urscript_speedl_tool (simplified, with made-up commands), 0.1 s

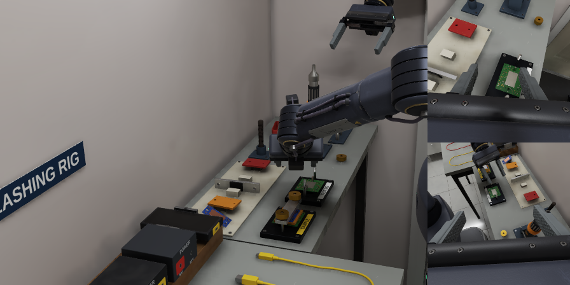R 337 330 1533, -51 59 -63, -78 -1 63, 110. L 160 537 1300, 9 64 76, 99 0 -12, 66. Camera 619, -2 35 94, 100 5 0

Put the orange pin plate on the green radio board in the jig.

right: speedl(in_tool([0.000, 0.000, 0.000, 0.00, 0.00, 0.00]), a=5)
right: rq_move(0)
left: speedl(in_tool([-0.037, -0.145, -0.050, 0.91, 0.03, -0.72]), a=5)
left: rq_move(122)
